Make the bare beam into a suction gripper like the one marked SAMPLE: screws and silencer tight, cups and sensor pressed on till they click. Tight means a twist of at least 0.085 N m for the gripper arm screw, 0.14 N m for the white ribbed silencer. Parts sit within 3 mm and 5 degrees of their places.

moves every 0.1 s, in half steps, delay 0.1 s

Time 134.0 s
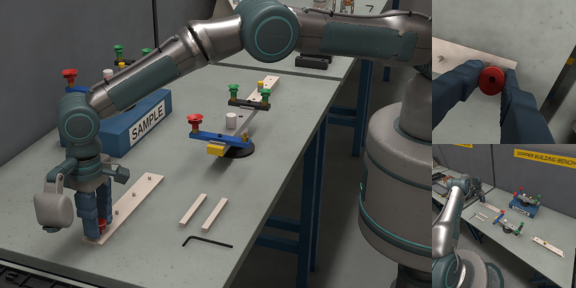C528 R435683497501600500463500407029e521584520

R503484496500500500490
R503474496500500500490
R501462497498500501490
R503456496499500503490
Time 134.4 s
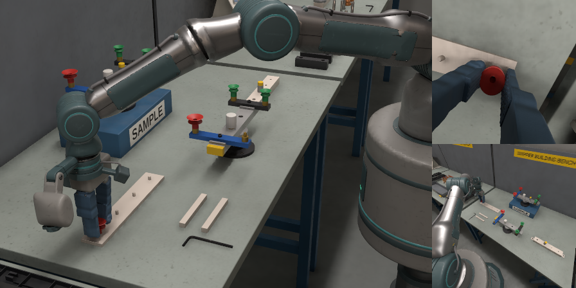C528 R435682497501600501463501407027e521583520

R502474499498500501490
R503492501500500500490
R502498504500500500490
R504498500500500500490
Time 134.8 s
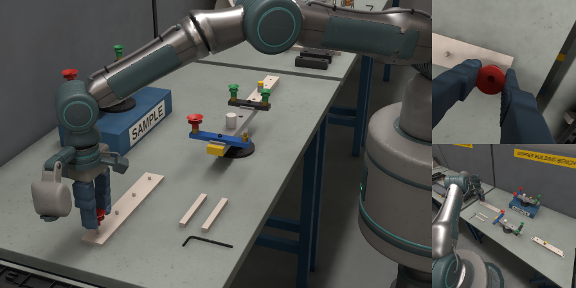C528 R435677497500600500463500407032e522580520

R504496500500500500490
R504496500500500500490
R504496503
hold
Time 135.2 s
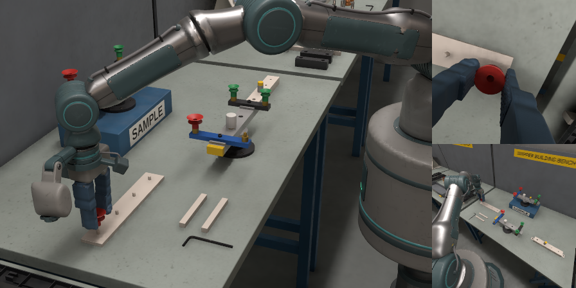C528 R435677496500600500463500407035e522580520

hold
R517478512
R532458524
R558442545
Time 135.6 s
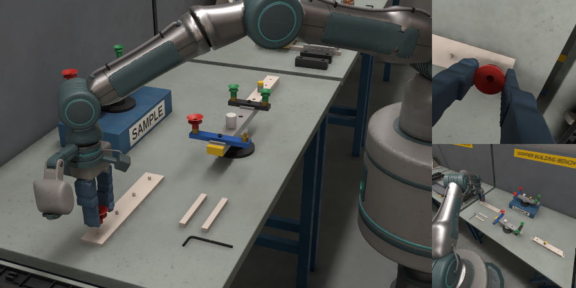C528 R437675498500600500463500407035e522578520

R581444565504500498500
R596446578
R599454580
R600460582504500498500
